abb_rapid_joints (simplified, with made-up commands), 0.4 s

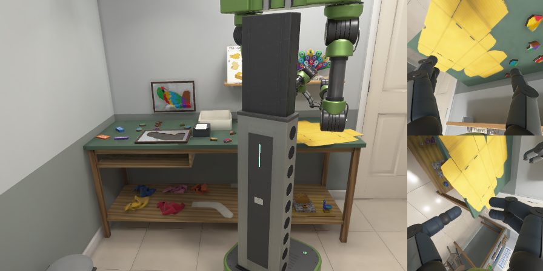R joints -22 -12 125 0 -107 2, 453 -72 210, 67 24 -70, 66 24 72, 44, tips 0 -31 129, 12 30 130, -12 30 130. L joints -24 12 106 -48 -110 -78, 563 115 254, 37 0 -93, 0 100 0, 126, tips 0 75 145, 12 -74 147, -12 -74 147. Torso joints 751. Base. Camera -1254 -583 703, 72 61 -33, 64 -77 -4
T_ROB_R: MoveAbsJ [-22.1,-12.2,125.1,-0.3,-107.1,2.2], v10, fine, tool0;
T_ROB_R: g_MoveTo 44.1;
T_ROB_R: Set_thumb [0.0,-31.1,129.3];
T_ROB_R: Set_index [11.5,30.0,130.4];
T_ROB_R: Set_middle [-11.5,30.0,130.4];
T_ROB_L: MoveAbsJ [-24.2,12.4,105.7,-48.3,-109.8,-78.3], v10, fine, tool0;
T_ROB_L: g_MoveTo 126.1;
T_ROB_L: Set_thumb [0.0,75.2,145.4];
T_ROB_L: Set_index [11.5,-74.1,146.5];
T_ROB_L: Set_middle [-11.5,-74.1,146.5];
Set_torso [750.6];
Set_base [0.0,0.0,0.0];

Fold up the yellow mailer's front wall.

T_ROB_R: MoveAbsJ [-22.0,-12.1,125.0,-0.2,-107.1,2.1], v80, fine, tool0;
T_ROB_R: g_MoveTo 44.0;
T_ROB_R: Set_thumb [0.0,-31.6,129.2];
T_ROB_R: Set_index [11.5,29.7,130.0];
T_ROB_R: Set_middle [-11.5,29.7,130.0];
T_ROB_L: MoveAbsJ [-24.2,12.5,105.5,-48.3,-109.7,-78.3], v40, fine, tool0;
Set_base [12.3,-70.3,6.0];
